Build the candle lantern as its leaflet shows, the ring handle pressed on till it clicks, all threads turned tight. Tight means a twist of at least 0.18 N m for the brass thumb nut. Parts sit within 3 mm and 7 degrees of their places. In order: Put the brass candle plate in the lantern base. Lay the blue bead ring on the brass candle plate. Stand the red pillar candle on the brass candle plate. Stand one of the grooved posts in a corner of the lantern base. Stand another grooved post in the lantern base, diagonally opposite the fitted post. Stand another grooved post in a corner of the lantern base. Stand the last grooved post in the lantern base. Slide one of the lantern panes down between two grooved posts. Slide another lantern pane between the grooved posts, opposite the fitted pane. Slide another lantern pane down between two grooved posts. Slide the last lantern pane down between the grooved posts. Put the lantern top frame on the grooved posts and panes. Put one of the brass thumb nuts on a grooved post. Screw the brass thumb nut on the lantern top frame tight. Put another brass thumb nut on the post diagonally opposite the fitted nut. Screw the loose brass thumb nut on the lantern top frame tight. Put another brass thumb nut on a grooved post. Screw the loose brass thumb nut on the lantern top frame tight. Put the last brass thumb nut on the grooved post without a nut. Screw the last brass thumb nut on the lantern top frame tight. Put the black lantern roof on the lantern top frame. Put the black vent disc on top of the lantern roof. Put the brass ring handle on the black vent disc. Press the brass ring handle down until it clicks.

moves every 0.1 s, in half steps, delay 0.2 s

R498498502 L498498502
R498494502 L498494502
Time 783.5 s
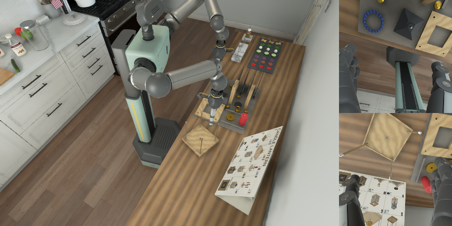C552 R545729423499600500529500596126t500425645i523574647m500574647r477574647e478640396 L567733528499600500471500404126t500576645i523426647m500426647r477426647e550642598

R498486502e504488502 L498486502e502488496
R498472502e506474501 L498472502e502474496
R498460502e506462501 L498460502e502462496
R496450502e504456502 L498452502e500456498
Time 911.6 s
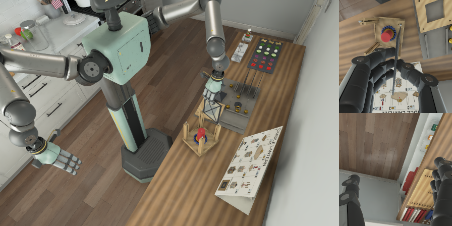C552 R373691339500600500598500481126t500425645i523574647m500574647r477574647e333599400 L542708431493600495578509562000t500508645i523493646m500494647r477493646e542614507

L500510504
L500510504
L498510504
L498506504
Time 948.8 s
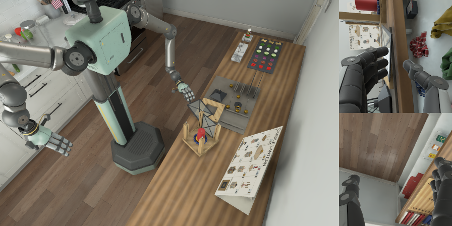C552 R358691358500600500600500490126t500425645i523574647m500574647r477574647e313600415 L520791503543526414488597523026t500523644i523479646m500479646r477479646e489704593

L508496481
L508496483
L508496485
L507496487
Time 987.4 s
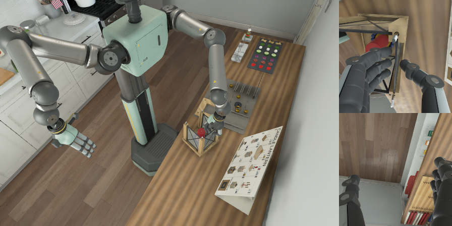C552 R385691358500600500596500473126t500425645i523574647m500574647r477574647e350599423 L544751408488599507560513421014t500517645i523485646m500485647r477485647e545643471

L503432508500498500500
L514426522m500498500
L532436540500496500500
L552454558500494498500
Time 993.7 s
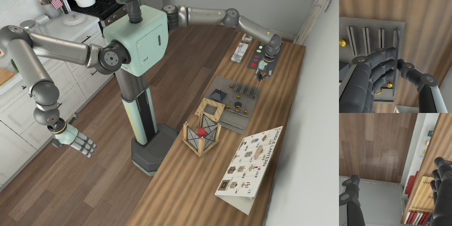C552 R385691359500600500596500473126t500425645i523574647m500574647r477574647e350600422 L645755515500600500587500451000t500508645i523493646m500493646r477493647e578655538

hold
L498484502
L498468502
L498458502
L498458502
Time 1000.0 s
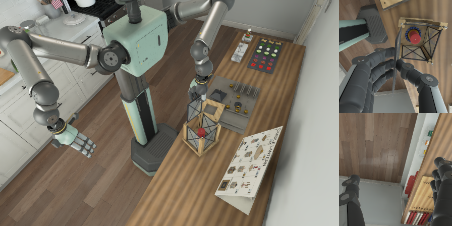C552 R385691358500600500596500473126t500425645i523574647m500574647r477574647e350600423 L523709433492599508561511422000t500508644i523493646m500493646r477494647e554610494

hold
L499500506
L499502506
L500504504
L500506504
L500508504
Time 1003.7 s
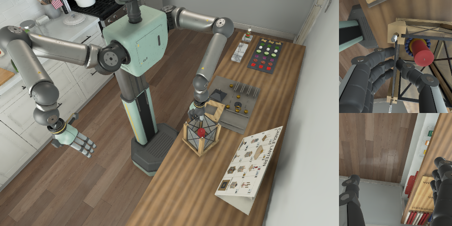C552 R385691358500600500596500473126t500425645i523574647m500574647r477574647e350600422 L523753433493599508561511422000t500509645i523491647m500492647r477492647e556637482

Lt500505500i500495500m500495500r500495500
Lt500507500i500493500m500494500r500493500
Lt500507500i500495500r500494500
Lt500504500
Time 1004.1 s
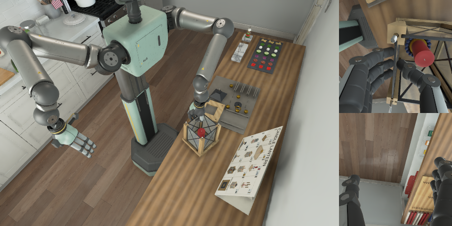C552 R385691358500600500596500473126t500425645i523574647m500574647r477574647e350600423 L523753433492599508561511422005t500512645i523489646m500489646r477490647e556637482

Li500500501
hold
L500490504
L500474504
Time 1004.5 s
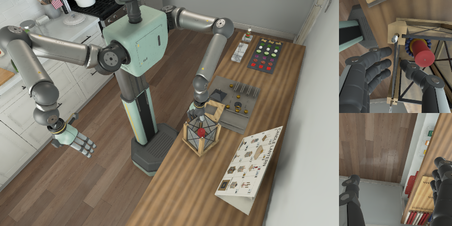C552 R385691358500600500596500473126t500425645i523574647m500574647r477574647e350600423 L523753434492599508561511422014t500517645i523485646m500485646r477485647e556637482

L500452504t500504501i500496500m500496501r500496500e499464508
L501430508t500507501i500492500m500492501r500493500e499450514
L506424523500496500500t500511500i500489500m500489500r500490500e509448529
L511430545500492498500t500512500i500488500m500488500r500488500
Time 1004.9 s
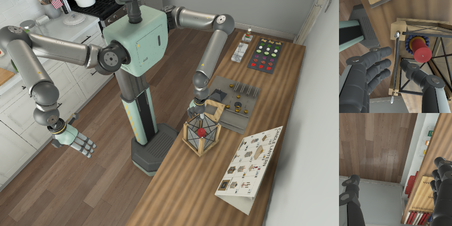C552 R385691358500600500596500473126t500425645i523574647m500574647r477574647e350600423 L523746434493599508561511422017t500518645i523484647m500484646r477483647e556633483

L521452569498486496500t500513500i500488500m500488500r500488500
L529478590496482496500t500513500i500488500m500488500r500488500
L534506600496480496500r500491500
L533526602496480496500e538510574
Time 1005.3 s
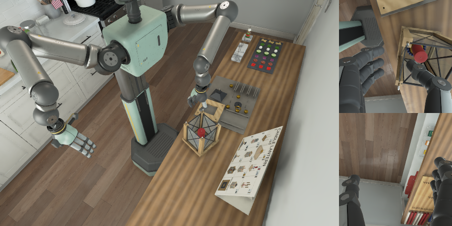C552 R385691358500600500596500473126t500425645i523574647m500574647r477574647e350599423 L527733447495600506569508428046t500532645i523469647m500469647r477469647e563623498

L532542596498480496500e535518568
L529552590498480496500e532532562
L527564585496482496500m500499500e535558568
L526570581496484496500e536578576
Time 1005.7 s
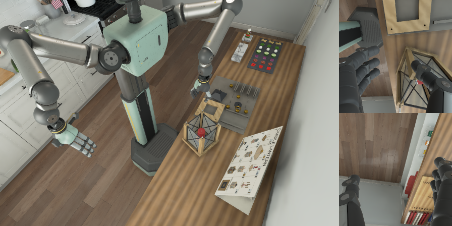C552 R385690359500600500596500473126t500425645i523574647m500574647r477574647e350600422 L533740465497600503578505438056t500538645i523464647m500464647r477464647e570625511

L524574575498486496500e530590576
L521578567498486496500e519584564
L517580552498490498500e512584558
L511576533498494498500e504574539
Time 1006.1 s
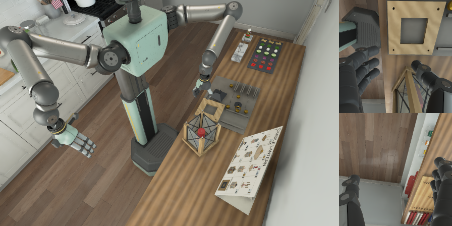C552 R385691358500600500596500473126t500425645i523574647m500574647r477574647e350600422 L538755481499600501585501447057t500538645i523464647m500463646r477463647e577640527

L504566519498496498500e500556518
L501546508e498532502
L500526502
L500510502
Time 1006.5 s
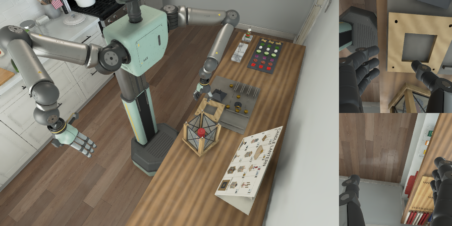C552 R385691359500600500596500473126t500425645i523574647m500574647r477574647e350600422 L541771487500600500587500452057t500538645i523464647m500463646r477463647e578656535

hold
hold
L500512502
L500528502500500502500e498526504
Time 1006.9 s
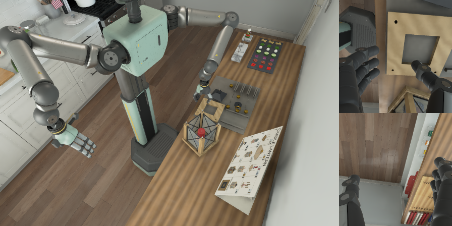C552 R385691358500600500596500473126t500425645i523574647m500574647r477574647e350600422 L541773487501600500587499451057t500538645i523464647m500463646r477463647e578658535

L500542502e495544510
L502550502e493546505
L500552504
L500548504500498502500
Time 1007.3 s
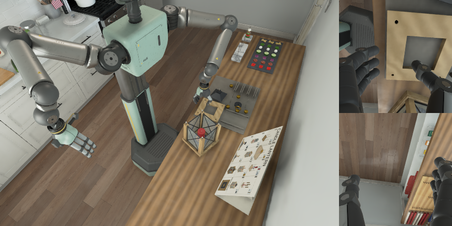C552 R385691358500600500596500473126t500425645i523574647m500574647r477574647e350600422 L541780487500600500587500451057t500538645i523464647m500463646r477463647e577663535

L500536502
L500524500498500500500
L498512502
hold
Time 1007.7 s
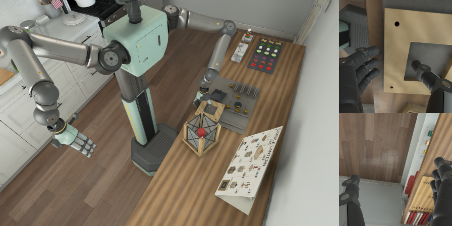C552 R385691358500600500596500473126t500425645i523574647m500574647r477574647e350600422 L541789487499600500588501452057t500538645i523464647m500463646r477463647e576670535

hold
Lt500498500i500502500m500502500r500502500
Lt500494500i500506500m500505500r500505500
Lt500491500i500509500m500509500r500509500
Lt500488500i500511500m500511500r500511500
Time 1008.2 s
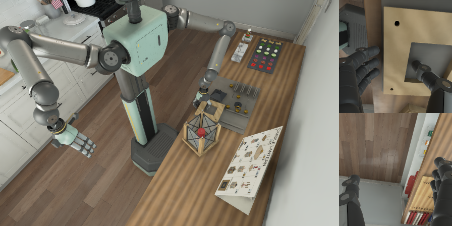C552 R385691358500600500596500473126t500425645i523574647m500574647r477574647e350600422 L541790487500600500588500452057t500538645i523464647m500464646r477464647e575671535

Lt500488500i500512500m500512500r500512500
Lt500494500i500501500m500503500r500501500
Lt500490497i500505498m500504499r500505499
Lt500478492i500511496m500510497r500510497
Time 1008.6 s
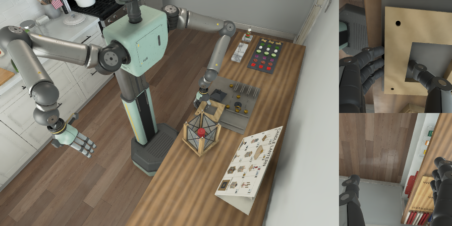C552 R385691358500600500596500473126t500425645i523574647m500574647r477574647e350600422 L540790487500600500588500452039t500530646i523473648m500473647r477473647e575671535

Lt500470487i500517494m500515495r500516495
Lt500472488m500515495
Lt500471487i500520494m500519494r500519494
L502500502t500471488
Lr500519494
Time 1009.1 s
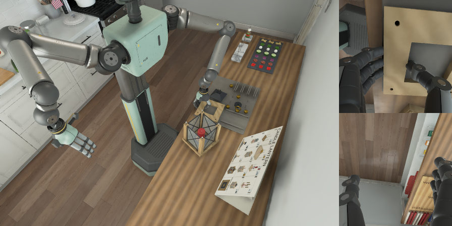C552 R385691358500600500596500473126t500425645i523574647m500574647r477574647e350600422 L540790487499600500588501452036t500527644i523474647m500473646r477473647e575671535

L502498502
L502486502
L502474502
L498470502
L498472502
L498482502
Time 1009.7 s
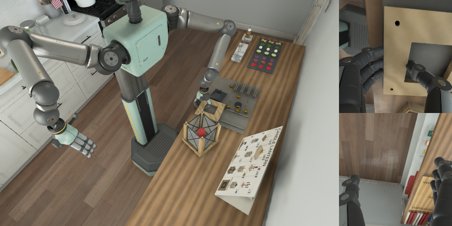C552 R385691358500600500596500473126t500425645i523574647m500574647r477574647e350600422 L541788487499600500588501452036t500527644i523474647m500474646r477474646e576670535

L500492502
hold
hold
hold
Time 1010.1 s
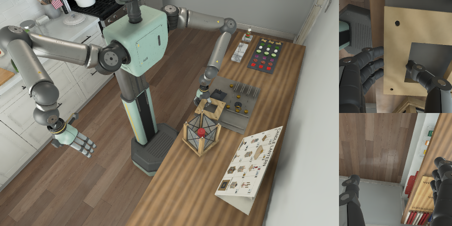C552 R385691358500600500596500473126t500425645i523574647m500574647r477574647e350600422 L541784487499600500588501452036t500527644i523474647m500474646r477474646e576667536

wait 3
L498500502
hold
L500498502
hold
L500488502
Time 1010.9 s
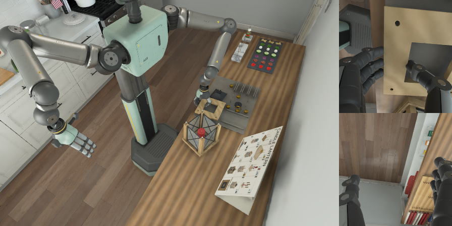C552 R385691358500600500596500473126t500425645i523574647m500574647r477574647e350600422 L540784487499600500588501452036t500527644i523474647m500474646r477474646e576668536

L500472502
L500454502
L498440504e506462505
L498436504e506458505
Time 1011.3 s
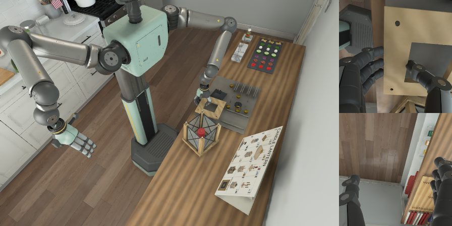C552 R385691358500600500596500473126t500425645i523574647m500574647r477574647e350600422 L541780487499600500588501452036t500527644i523474647m500474646r477474646e577666536

L500434502e504458504
L498432500
L498430496
L497426490500502500500
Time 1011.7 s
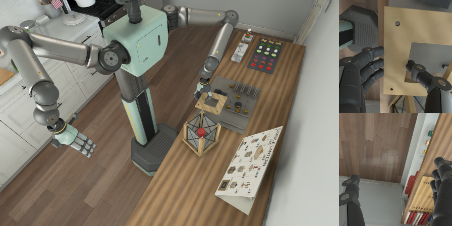C552 R385691358500600500596500473126t500425645i523574647m500574647r477574647e350600422 L540766487499600500588501452036t500527644i523474647m500474646r477474646e578658538

L498422482500504500500
L495418469500508498500
L494420457500510498500e496446461
L492424439500512500500e490440443
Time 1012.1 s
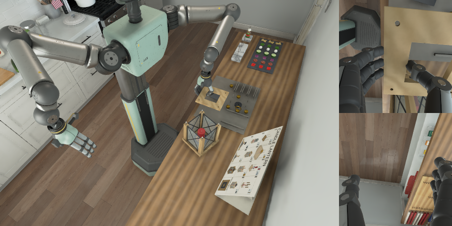C552 R385691359500600500596500473126t500425645i523574647m500574647r477574647e350600422 L540750483499600500587501450036t500527644i523474647m500474646r477474646e578648539

L492432421500514500500e483430428
L492446409500518500500e475440413
L490462400500520498500e473464409
L489476394498522498500e470482406
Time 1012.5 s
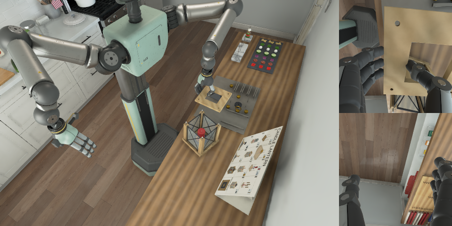C552 R385691359500600500596500473126t500425645i523574647m500574647r477574647e350600422 L539735468499600500581500442036t500527644i523474647m500474646r477474646e576635527

L489488390498522500500e466496406
L491500396498520500500e463502412
L492508409498518498500e462508420
L493508431498514498500e466506438
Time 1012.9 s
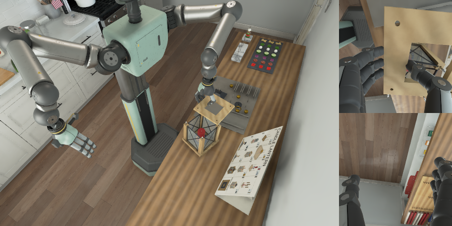C552 R385691358500600500596500473126t500425645i523574647m500574647r477574647e350600422 L537731445500600501571501429036t500527644i523474647m500474646r477474646e570630507

L495506451498510500500
L499502474498506500500
hold
hold
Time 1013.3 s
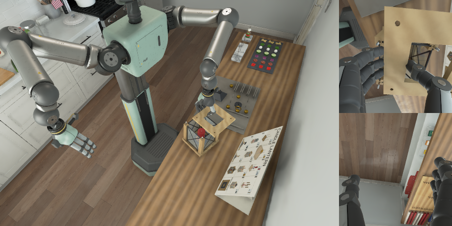C552 R385691358500600500596500473126t500425645i523574647m500574647r477574647e350600423 L536734430500600501563500423036t500527644i523474647m500474646r477474646e562631492

hold
hold
L484500502
L467502505
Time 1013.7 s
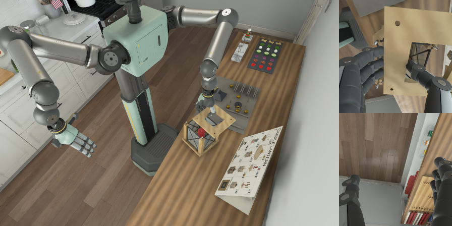C552 R385691359500600500596500473126t500425645i523574647m500574647r477574647e350600423 L536734430500600500563500423036t500527644i523474647m500474646r477474646e562632492

L453504507
L447504508
L447508508
L457510508
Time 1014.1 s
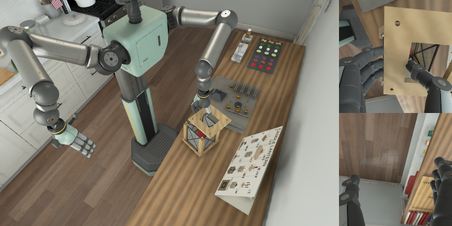C552 R385691358500600500596500473126t500425645i523574647m500574647r477574647e350600423 L529735430500600500563500423036t500527644i523474647m500474646r477474646e561632490

L475516505
L492518503
L500516504
L500512504
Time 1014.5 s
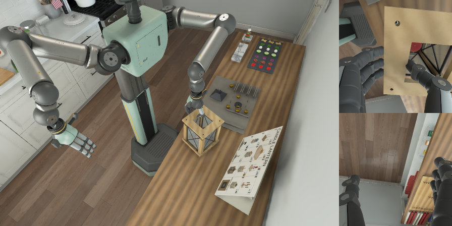C552 R385691358500600500596500473126t500425645i523574647m500574647r477574647e350600423 L521738431500600500563500423036t500527644i523474647m500474646r477474646e559635486

L500510504
L500510504
hold
L498500502
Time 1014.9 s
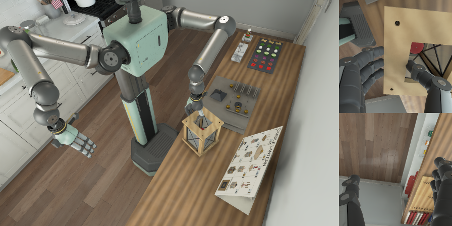C552 R385691358500600500596500473126t500425645i523574647m500574647r477574647e350600423 L521741431500600500563500423036t500527644i523474647m500474646r477474646e559637486

hold
hold
L502510504
L502522504
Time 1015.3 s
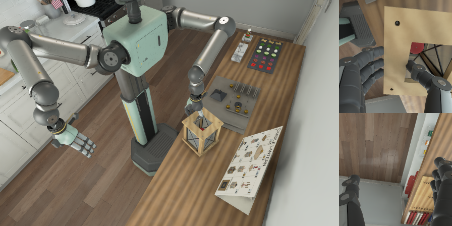C552 R385691358500600500596500473126t500425645i523574647m500574647r477574647e350600423 L521741431500600500563500423036t500527644i523474647m500474646r477474646e559638486

L500522504
L500514502
hold
L500502504
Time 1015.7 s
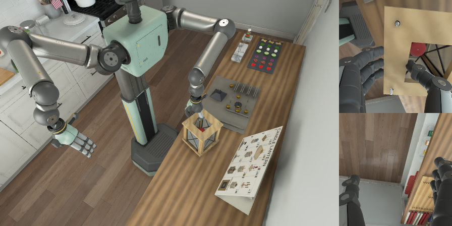C552 R385691358500600500596500473126t500425645i523574647m500574647r477574647e350600423 L521746431500600500563500423036t500527644i523474646m500474646r477474646e559640485

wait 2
Lt500485496i500510498m500510498r500510498
Lt500501500i500501500m500501500r500501500
Li500499500m500499500r500499500
hold
Lt500499500i500499500m500499500r500499500
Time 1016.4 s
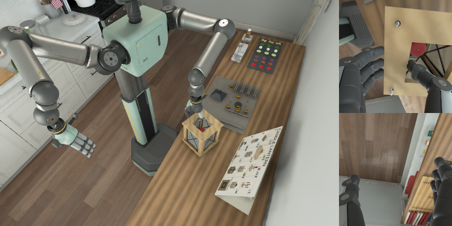C552 R385691359500600500596500473126t500425645i523574647m500574647r477574647e350600423 L521746431500600500563500423039t500530644i523473647m500473646r477473647e559640485

Lt500501500i500499500m500499500r500499500
L500500504t500504500i500495500m500495500r500495500
Lt500508500i500491500m500492500r500492500
Li500493500m500494500r500494500
